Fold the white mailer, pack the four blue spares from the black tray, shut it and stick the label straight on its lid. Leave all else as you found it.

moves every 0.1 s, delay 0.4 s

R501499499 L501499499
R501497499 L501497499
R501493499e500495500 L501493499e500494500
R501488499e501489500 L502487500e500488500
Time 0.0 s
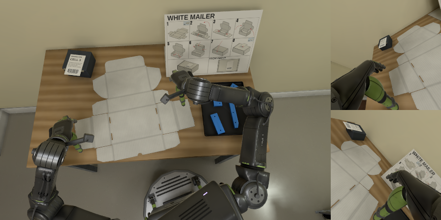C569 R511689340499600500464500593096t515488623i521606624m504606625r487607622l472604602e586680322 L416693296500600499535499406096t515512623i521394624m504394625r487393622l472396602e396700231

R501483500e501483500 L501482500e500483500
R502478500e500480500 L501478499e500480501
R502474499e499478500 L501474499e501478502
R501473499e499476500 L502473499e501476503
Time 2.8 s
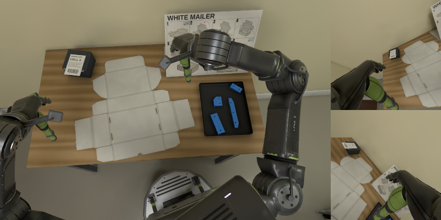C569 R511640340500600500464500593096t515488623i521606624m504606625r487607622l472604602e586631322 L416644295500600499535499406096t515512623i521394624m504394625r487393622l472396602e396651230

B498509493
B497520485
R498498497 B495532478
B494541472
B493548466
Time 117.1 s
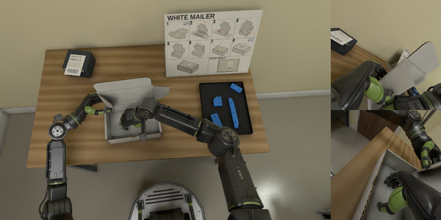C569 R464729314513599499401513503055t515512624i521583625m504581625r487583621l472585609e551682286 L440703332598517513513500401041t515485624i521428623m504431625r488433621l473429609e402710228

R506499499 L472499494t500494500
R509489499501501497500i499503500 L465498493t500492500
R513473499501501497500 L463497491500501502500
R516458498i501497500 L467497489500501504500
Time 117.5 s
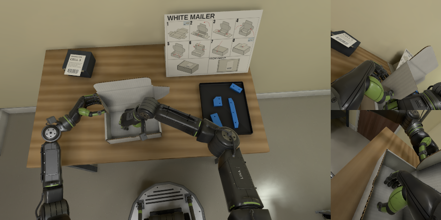C569 R464729314513599499401513503055t515512624i521582626m504582625r487583621l472585609e551682286 L434703330598517513513500401035t515483624i521433625m504432625r488433621l473430609e400709226

R522453498500501499500i501496500 L474496487500501508500
R526456498500502499500 L484496486499502512500
R529465499500505499500 L491495486499502515500
R531475501500509500500 L496496485500503516500
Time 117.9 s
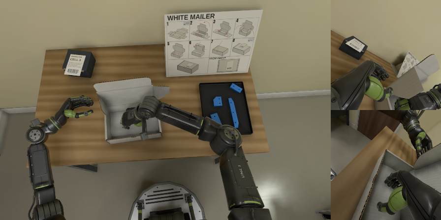C569 R467724314516599499401516504057t515512624i520586626m504582626r487583621l472585609e553680287 L420703328597518512513500401027t515475624i521433625m504433626r488433621l473430609e395706225

R534487503501513501500e532494497 L497496484499503517500
R535496505502516502500 L497495484499503518500
R536500505501518502500 L497495484499502518500
R537501505501519501500 L498496484499502517500e485483487
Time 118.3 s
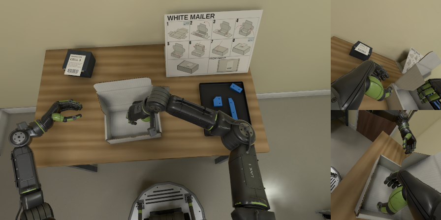C569 R477706313517599499402517508055t515512624i521582626m504582626r487583621l472585609e563672289 L410703322593534510510501401026t515474624i521433625m504433626r488433621l473430609e389701222

R537500506502519501500 L498496484500503517500
R536500506502518502500 L497496484500503517500
R536500507501518502500 L497496484499503517500
R537501508501518501500 L498497484499503517500
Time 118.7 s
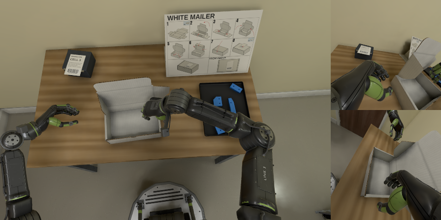C569 R492703315514599498406514531055t515512624i521582626m504582626r487583621l472585609e578672286 L408702315582558506506502400026t515474624i521433625m504433626r488433621l473430609e383695216

R537502511501518501500 L498497484499503517500
R538502515502518501500 L498496484499502518500
R539502517502518501500e523496485 L499496484499502518500
R540502520502519502500 L499497484499503516500
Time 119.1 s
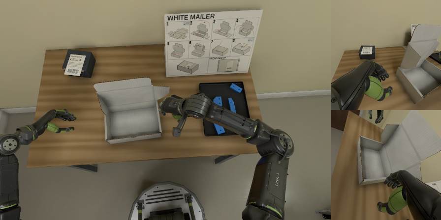C569 R508703319510599497418510557055t515512624i521582626m504582626r487583621l472585609e592672280 L406702309564577502501502400026t515474624i521433625m504433626r488433621l473430609e377687210

R540502521502519502500 L499498490500502510500
R539503521502518501500
R539503521502518501500
R539502521502518502500
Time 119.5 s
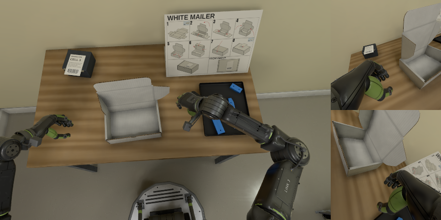C569 R524705325507600496437507577055t515512624i521582626m504582626r487583621l472585609e603672274 L404701302542591499497501400026t515474624i521433625m504433626r488433621l473430609e373679206

R539502521502518502500
R539502521502519501500
R539502521502519501500
R536502519502517501500
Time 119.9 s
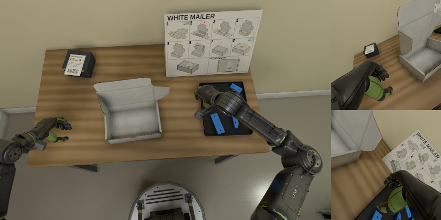C569 R541706335504600497461504592055t515512624i521582626m504582626r487583621l472585609e609671268 L403701299534594499495500400026t515474624i521433625m504433626r488433621l473430609e372677204

R523501511501510501500
R508500503
hold
hold
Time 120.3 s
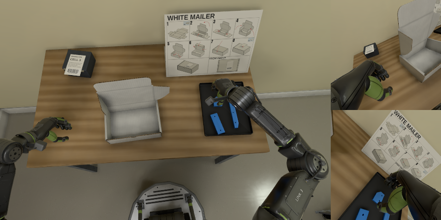C569 R558707344501600499488501599055t515512624i521582626m504582626r487583621l472585609e613671265 L403701299534594499495500400026t515474624i521433625m504433626r488433621l473430609e372677204

hold
hold
R501499499 L501498498
L502498497
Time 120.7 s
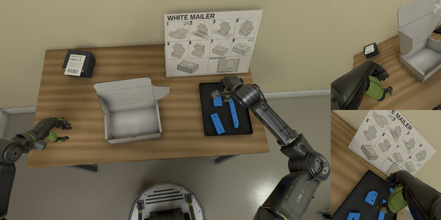C569 R563708348499600500497500600055t515512624i521582626m504582626r487583621l472585609e613671264 L403701300534594499495500400026t515474624i521433625m504433626r488433621l473430609e372677204

L501498497
R501499498
hold
hold
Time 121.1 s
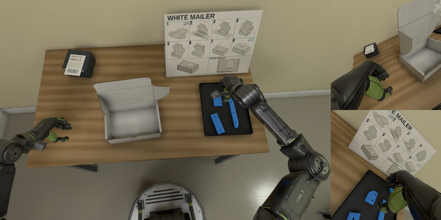C569 R563708348500600500497500600055t515512624i521582626m504582626r487583621l472585609e613671264 L403701299534594499495500400026t515474624i521433625m504433626r488433621l473430609e372677204

R500517499500501500500t500496500i500504500m500503500r500503500l500503500e500503499
R500534498500502500500e499509497 L501499499
R501537498500502500500t500497500m500503500e498512497
R500534498
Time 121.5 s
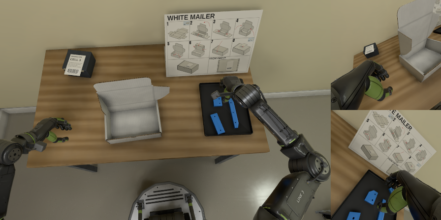C569 R563708347500600500497500600055t515512624i521582626m504582626r487583621l472585609e614671264 L403701299534594499495500400026t515474624i521433625m504433626r488433621l473430609e372676203

R500529498
R500523498
R500512499
R500503499
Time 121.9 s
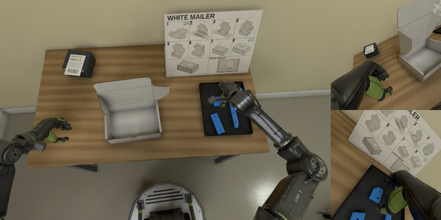C569 R563721347500600500499500600062t515508624i521586626m504585625r487585621l472588609e613674263 L403701299534594499495500400026t515474624i521433625m504433626r488433621l473430609e372676203

R501499499501501500500
hold
R501499499500500500500
hold
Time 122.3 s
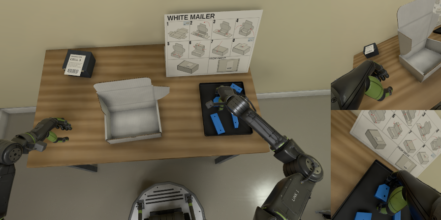C569 R563730347500600500499500600062t515508624i521586626m504585625r487585621l472588609e612678262 L403701299534594499495500400026t515474624i521433625m504433626r488433621l473430609e372676203

hold
Rt500506500i500497500m500495500r500495500l500496500
hold
R500498499i500497500m500495500r500495500l500496500
Rt500504500i500496500m500495500r500495500l500497500
Rt500504500i500496500m500495500r500495500l500496500
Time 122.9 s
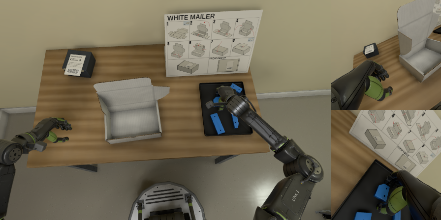C569 R563730347500600500500500600062t515508624i521586626m504585625r487585621l472588609e612678262 L403701299534594499495500400026t515474624i521433625m504433626r488433621l473430609e372676203

Rt500504500i500496500m500495500r500495500
Rt500504500i500494500m500494500r500495500l500497500
Rt500499500m500500499r500495500l500497500
Ri500494499r500495500l500496500
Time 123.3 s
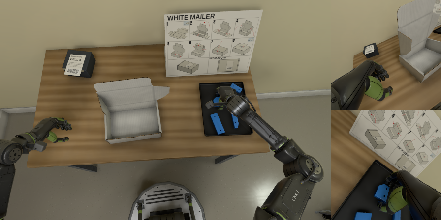C569 R563730347500600500500500600051t515514624i521582626m504579626r487579621l472582610e612678262 L403701299534594499495500400026t515474624i521433625m504433626r488433621l473430609e372676203

Rt500504499i500498499m500498499l500493500
Rt501513499i500496499m500495500
Rt501519497i500493499m500494499
Rt501519497i500491499m500494499
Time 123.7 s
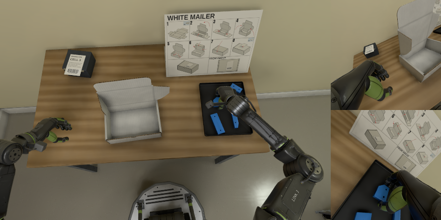C569 R563730347500600500500500600046t515515624i521576626m504576626r487573621l472578610e612678262 L403701299534594499495500400026t515474624i521433625m504433626r488433621l473430609e372676203

Ri500490499m500493499r500499500
Rm500492498
hold
Ri499490498
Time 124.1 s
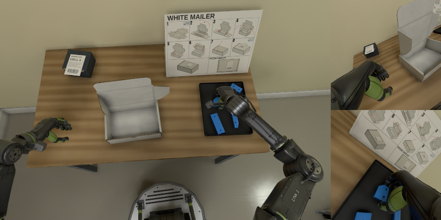C569 R563730347500600500500500600044t515517624i521576625m504576625r487570621l472572610e612678262 L403701299534594499495500400026t515474624i521433625m504433626r488433621l473430609e372676203

hold
R500496500
R500480499
R498463498
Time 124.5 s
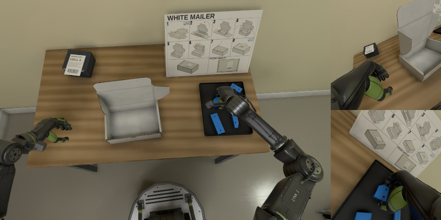C569 R563730347500600500500500600043t515517624i521575626m504575625r488569621l472571610e612678262 L403701299534594499495500400026t515474624i521433625m504433626r488433621l473430609e372676203

R490461494
R479469489500499500500
R468478484500498500500
R460484480500498500500e488498513
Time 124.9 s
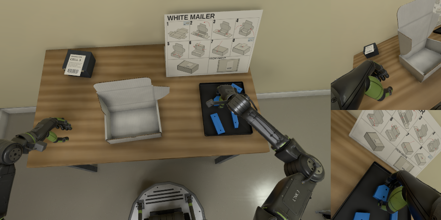C569 R563724347500600500500500600043t515517624i521575625m503575625r488569621l472571610e613677262 L403701299534594499495500400026t515474624i521433625m504433626r488433621l473430609e372676203

R457486478499498500500
R457486478499498500500
R458487478500498500500
R457487478500498501500
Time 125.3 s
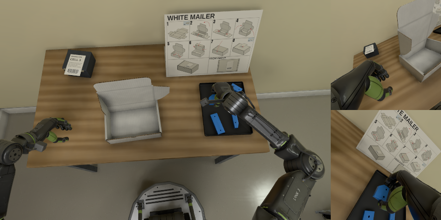C569 R552712341500600501498499600043t515517624i521575625m503575625r488569621l472571610e611674265 L403701299534594499495500400026t515474624i521433625m504433626r488433621l473430609e372676203

R457488478500497501500
R456489479500497500500e470500520
R456492482500498500500e466500520
R454494484499498500500e462501519
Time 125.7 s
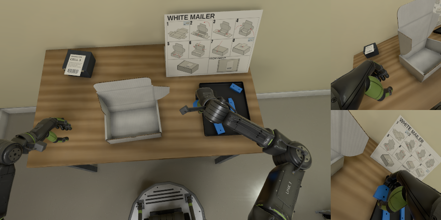C569 R533706332500600501495499600043t515517624i521575625m503575625r488569621l472571610e604675272 L403701299534594499495500400026t515474624i521433625m504433626r488433621l473430609e372676203

R453497485499498500500e460502517
R453499487500497500500e457500515
R454501488
R452500488500498501500
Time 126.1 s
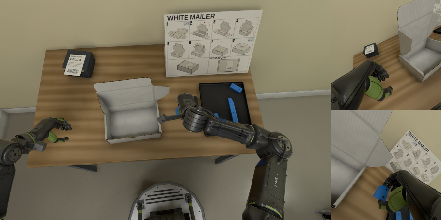C569 R514703324500600500492500600043t515517624i521575625m503575625r488569621l472571610e591676280 L403701299534594499495500400026t515474624i521433625m504433626r488433621l473430609e372676203

R452500488500497501500e455498507
R456500488e461488507
R473500492t499517497e476487505
R493499497
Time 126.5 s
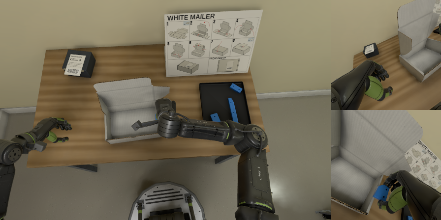C569 R492703318500600500489500599043t515517624i521575625m503575625r488569621l472571610e572676287 L403701299534594499495500400026t515474624i521433625m504433626r488433621l473430609e372676203

hold
hold
R501499499500499500500
hold
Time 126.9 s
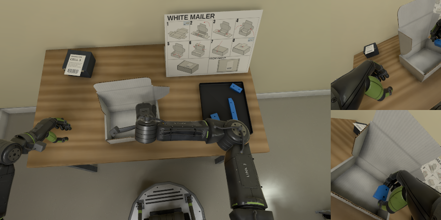C569 R477703315500600500486500599043t515517624i521575625m503575625r488569621l472571610e557673289 L403701299534594499495500400026t515474624i521433625m504433626r488433621l473430609e372676203

R500508499
R501525498
R502536498t502518497m501492498
R502538498
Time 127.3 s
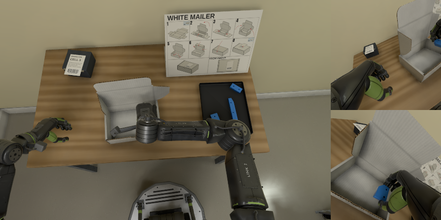C569 R477703315500600500486500599043t514517624i521575625m503575625r488569621l472571610e557673289 L403701299534594499495500400026t515474624i521433625m504433626r488433621l473430609e372676203

R501534499
R501530498e501512495
R501524498
R501517499
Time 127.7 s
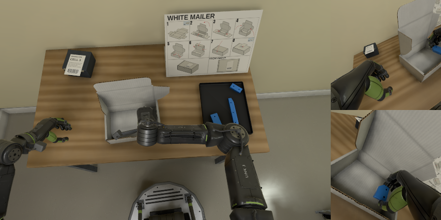C569 R477715314500600500486500599043t514517624i521575625m504575625r488569621l472571610e558678288 L403701299534594499495500400026t515474624i521433625m504433626r488433621l473430609e372676203

R501510499
hold
hold
hold
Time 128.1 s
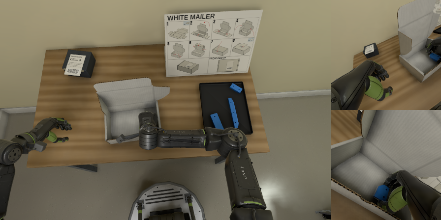C569 R477727314500600500486500599043t515517624i521575625m504575625r488569621l472571610e558684285 L403701299534594499495500400026t515474624i521433625m504433626r488433621l473430609e372676203

hold
hold
R502498500
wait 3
Rt500509499i500495500m500496499
